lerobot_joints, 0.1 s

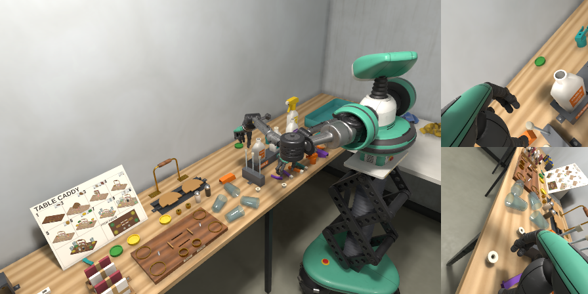R joints 55 -2 -84 91 38 -62 13, 321 244 86, 10 -3 -99, 24 97 -1, 64, tips 15 7 125, 23 86 126, 6 86 125, -10 41 66, -21 39 60. L joints 101 78 -101 103 83 -50 13, 523 344 230, 0 0 -100, -96 27 0, 46, tips 15 -16 124, 24 -77 126, 7 -77 125, -10 -40 66, -21 -39 59. Torso joints 315. Base. Camera -483 1370 1100, 65 -55 -52, -68 -73 -7
{"right_j1.pos": 55.3, "right_j2.pos": -1.9, "right_j3.pos": -83.6, "right_j4.pos": 91.1, "right_j5.pos": 38.0, "right_j6.pos": -62.3, "right_j7.pos": 13.1, "right_grip.pos": 66, "right_thumb_x.pos": 14.9, "right_thumb_y.pos": 7.4, "right_thumb_z.pos": 124.5, "right_index_x.pos": 23.5, "right_index_y.pos": 85.9, "right_index_z.pos": 125.5, "right_middle_x.pos": 6.2, "right_middle_y.pos": 86.2, "right_middle_z.pos": 125.2, "right_ring_x.pos": -9.9, "right_ring_y.pos": 40.6, "right_ring_z.pos": 66.0, "right_little_x.pos": -21.5, "right_little_y.pos": 39.5, "right_little_z.pos": 59.6, "left_j1.pos": 101.2, "left_j2.pos": 77.7, "left_j3.pos": -100.8, "left_j4.pos": 103.2, "left_j5.pos": 83.2, "left_j6.pos": -50.1, "left_j7.pos": 13.0, "left_grip.pos": 48, "left_thumb_x.pos": 14.6, "left_thumb_y.pos": -16.2, "left_thumb_z.pos": 124.4, "left_index_x.pos": 23.9, "left_index_y.pos": -77.0, "left_index_z.pos": 125.6, "left_middle_x.pos": 6.5, "left_middle_y.pos": -77.4, "left_middle_z.pos": 124.9, "left_ring_x.pos": -10.1, "left_ring_y.pos": -40.5, "left_ring_z.pos": 66.1, "left_little_x.pos": -21.3, "left_little_y.pos": -38.9, "left_little_z.pos": 59.2, "t1.pos": 315.1, "forward.pos": 0.0, "left.pos": 0.0, "turn_left.pos": 0.0}

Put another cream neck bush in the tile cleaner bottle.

{"right_j1.pos": 57.4, "right_j2.pos": -5.4, "right_j3.pos": -87.2, "right_j4.pos": 84.4, "right_j5.pos": 43.2, "right_j6.pos": -56.3, "right_j7.pos": 15.9, "right_grip.pos": 67, "right_thumb_x.pos": 15.0, "right_thumb_y.pos": 7.0, "right_thumb_z.pos": 124.5, "right_index_x.pos": 23.5, "right_index_y.pos": 85.3, "right_index_z.pos": 125.9, "right_middle_x.pos": 6.2, "right_middle_y.pos": 86.4, "right_middle_z.pos": 125.2, "right_ring_x.pos": -9.9, "right_ring_y.pos": 40.8, "right_ring_z.pos": 66.0, "right_little_x.pos": -21.2, "right_little_y.pos": 39.6, "right_little_z.pos": 59.5, "left_j1.pos": 101.1, "left_j2.pos": 77.6, "left_j3.pos": -100.9, "left_j4.pos": 103.3, "left_j5.pos": 83.0, "left_j6.pos": -50.0, "left_j7.pos": 13.2, "left_grip.pos": 48, "left_thumb_x.pos": 14.7, "left_thumb_y.pos": -16.3, "left_thumb_z.pos": 124.5, "left_index_x.pos": 23.7, "left_index_y.pos": -76.7, "left_index_z.pos": 125.5, "left_middle_x.pos": 6.6, "left_middle_y.pos": -77.5, "left_middle_z.pos": 124.9, "left_ring_x.pos": -10.2, "left_ring_y.pos": -40.6, "left_ring_z.pos": 65.5, "left_little_x.pos": -21.0, "left_little_y.pos": -39.5, "left_little_z.pos": 58.5, "t1.pos": 315.8, "forward.pos": -0.1, "left.pos": 0.1, "turn_left.pos": 0.0}
